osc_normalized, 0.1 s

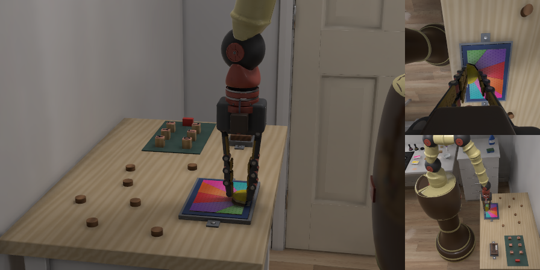R 443 -108 41, 1 0 -100, 100 -2 1, 28. Base. Camera 330 1019 533, 16 -93 -32, -99 -16 -1

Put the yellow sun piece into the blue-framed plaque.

[-0.001, 0.000, -0.016, 0.007, 0.003, 0.001, 0.62, 0.000, 0.000, 0.000]
